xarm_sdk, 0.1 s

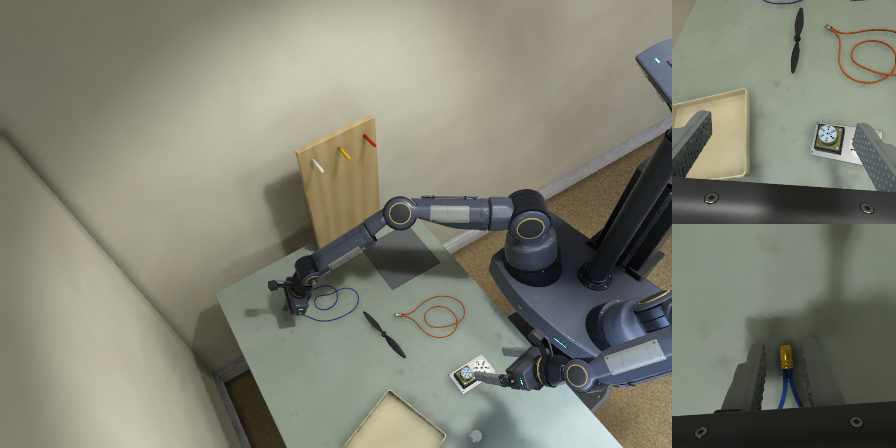R 688 -550 31, 44 -15 -88, -34 -94 0, 27. L 405 11 257, 30 -70 -65, -93 -6 -36, 110. Base. Camera 871 204 1425, -29 -53 -79, -79 60 -11
right.set_servo_cartesian([688.5, -549.8, 31.3, -179.7, -27.8, -19.9])
right.set_gripper_position(212)
left.set_servo_cartesian([404.9, 10.6, 257.0, -151.4, -42.0, -106.3])
left.set_gripper_position(850)
base.move(0.0, 0.0, 0.0)

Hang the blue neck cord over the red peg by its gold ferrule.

right.set_servo_cartesian([689.1, -550.6, 26.9, -179.8, -28.1, -19.6])
right.set_gripper_position(200)
left.set_servo_cartesian([404.9, 10.6, 257.0, -151.3, -42.0, -106.4])
base.move(0.1, 0.1, 0.0)
